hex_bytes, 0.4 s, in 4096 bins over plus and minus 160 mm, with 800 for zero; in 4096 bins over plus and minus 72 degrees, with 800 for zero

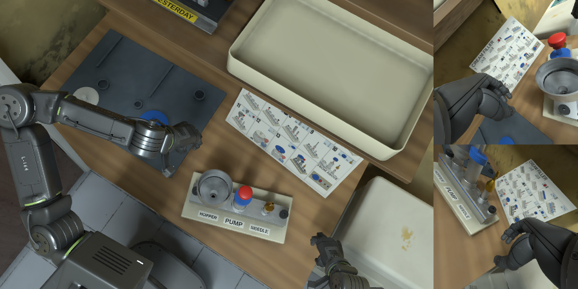R 333 1124 87, -1 100 0, -4 0 100, 33, tips 13 17 104, 20 62 105, 5 62 105, -8 34 55, -18 32 50. L -26 1001 344, 0 100 0, -84 0 -54, 15, tips 12 -26 105, 20 -53 105, 5 -53 105, -8 -34 56, -18 -33 50. Base. Camera 1251, 5 94 33, 100 -5 0

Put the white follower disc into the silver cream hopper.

8048037FF8008008009758008008008008008008008008008008008008008008003DA98C96C80580086FC187FE8198008007DF7FD7FF7E5801800800800800800800800800800
